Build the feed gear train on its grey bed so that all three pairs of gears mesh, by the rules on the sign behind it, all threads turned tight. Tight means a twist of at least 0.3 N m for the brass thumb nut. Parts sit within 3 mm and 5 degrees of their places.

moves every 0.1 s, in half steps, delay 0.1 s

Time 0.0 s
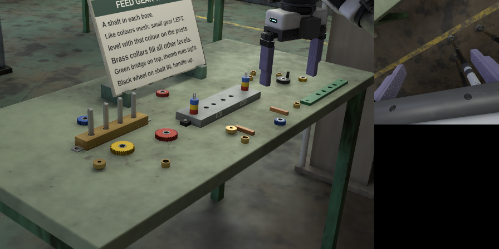C525 R551579475499600500583501556110e592549551

hold
B503498503
B511492509
B522484518
B533477527
B542472534
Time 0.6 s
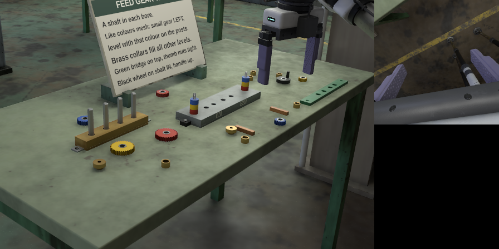C525 R549579478499600500581500559110e589549554

B548468539
B551466542
B551465542
B550467541
B545470537
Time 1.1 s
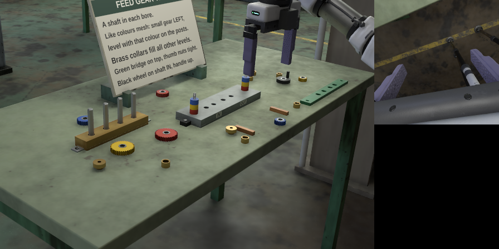C525 R542579492499600500571501570110e571549572

B538474532
B529480525
B519487516
B508494507
hold
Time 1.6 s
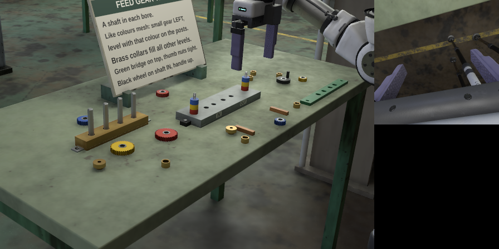C525 R536579500500600500564501577110e555549583

hold
hold
hold
hold
hold
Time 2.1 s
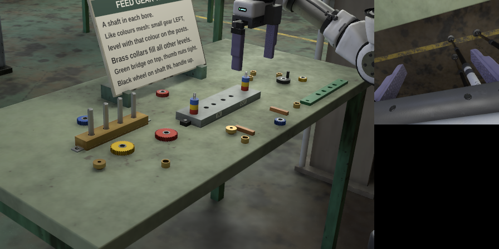C525 R537579499499600500564501577110e555549583

R485506514500506500460
R468512532500514500460
R450520551500522500460
R437526564500528500500
R431528570500530500500
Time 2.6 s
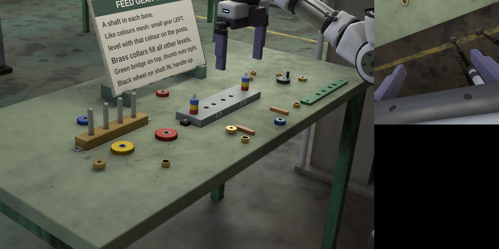C525 R529583508500600500573500568104e558551587

R431528573500532500460e539492532
R429528574500532500460e541482526
R429526574501532502461e525500520
R426528574501532502500
R426530574500532500500
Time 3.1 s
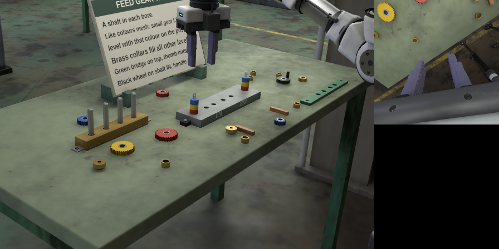C525 R509590528500600500590500544032e565553595

R429528574500532500500
R431528573501532502500
R428528573501532502500
R428528573501532502500
R428528573501530502500
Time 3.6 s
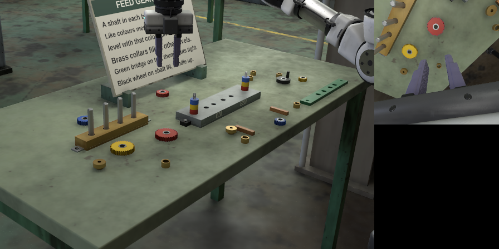C525 R490598549500600500599500515029e565557596

R428528573501530502500
R428530570500532500500
R432530565500530500500
R447530551501522502500
R466528532501514502500
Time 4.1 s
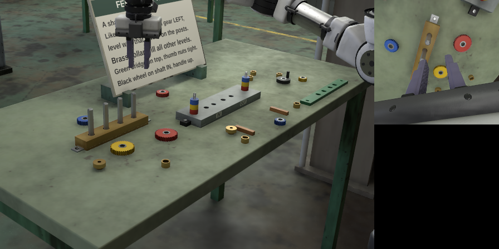C525 R472607568501600500599499486029e558562592

R483516514
hold
hold
hold
hold
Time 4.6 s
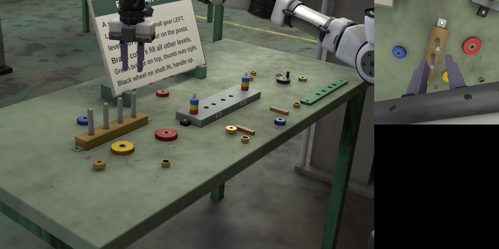C525 R469609571500600500598500482029e556564591

hold
hold
R501500497
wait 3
R500518500
R502536499
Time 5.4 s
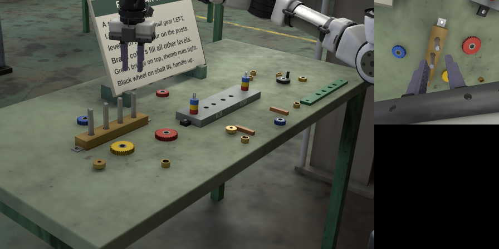C525 R469610571500600500598500482029e556564591

R502556499500498500500
R502564499
R502560499500498500500
R502548499
R500540500
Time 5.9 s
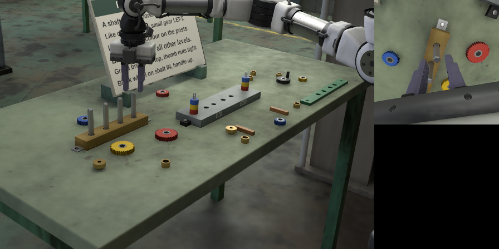C525 R469625570500600500599500484029e556570593

R500534500500500500471
R500522500
R500508500
hold
R500500500
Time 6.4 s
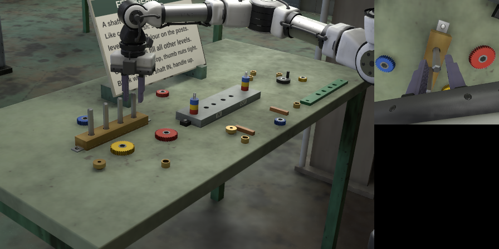C525 R469631570500600500599500484025e556574594

hold
hold
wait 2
R500478500
R505454504
R532442520
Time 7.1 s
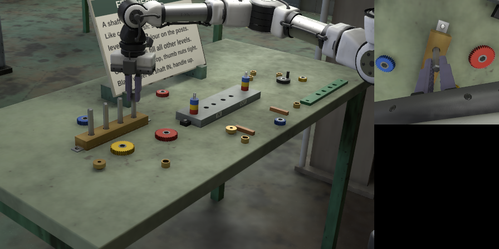C525 R469629570500600500599500484011e556573593

R561448539
R580466553
R590486559
R592496562
R593498564
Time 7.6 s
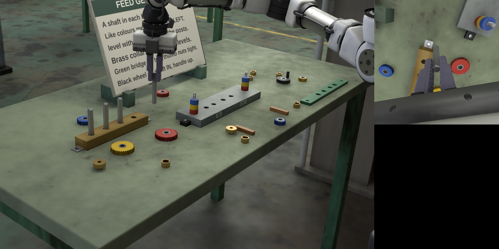C525 R485619581500600500599500484011e572567604

R595498563
R594498561500502500500
R592500562
R592500562
R591498560
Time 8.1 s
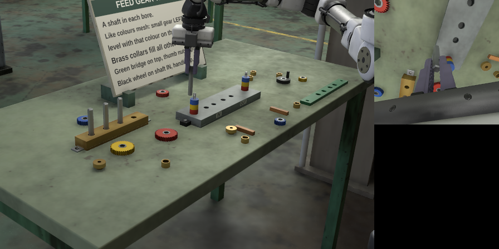C525 R511618598499600500599501483011e599567615

R591498560
R591500560e590512504
R587502558
R569508544
R546514530
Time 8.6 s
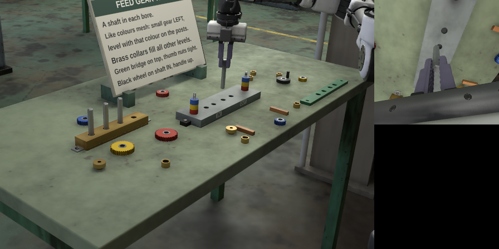C525 R536618614499600500599501483011e626570617

R521510515
R506504506
hold
R500500500500502500500
hold
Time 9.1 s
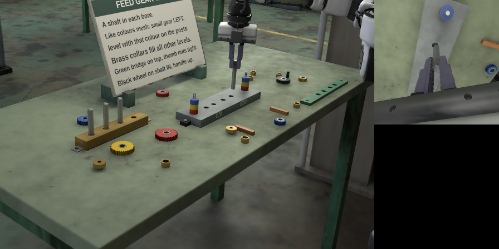C525 R542620618500600500599500483011e632571616

hold
R496512498500498500505
R493524497
R493526497
R497520499
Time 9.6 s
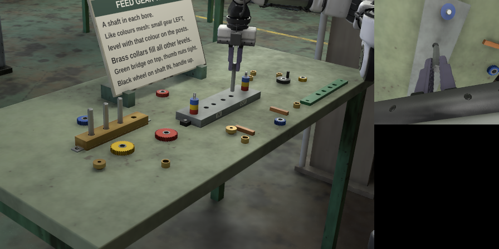C525 R541623618500600500599500483011e631572617

R500518500
R500520500
R500524500
R500524500
R500514500
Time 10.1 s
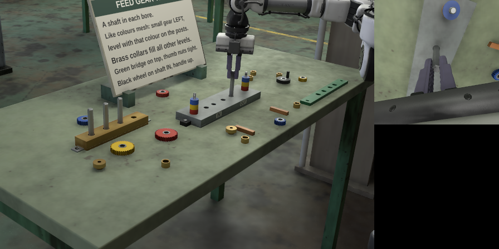C525 R541629617500600500599500483011e631575617

hold
hold
R500502500499500498512
hold
hold
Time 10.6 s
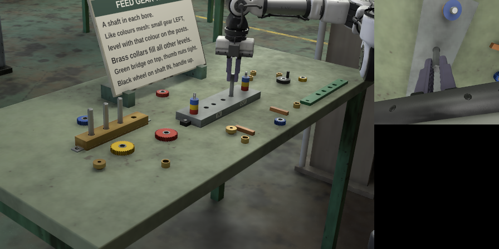C525 R541631617500600500599500483011e631576617

hold
hold
hold
R500488500
R500466500
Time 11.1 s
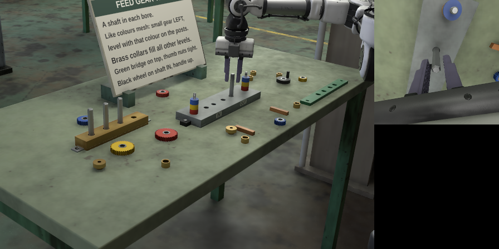C525 R541631617500600500599500483023e631576617

R484446489500500500506
R460438471
R435448454
R420472442
R413488435
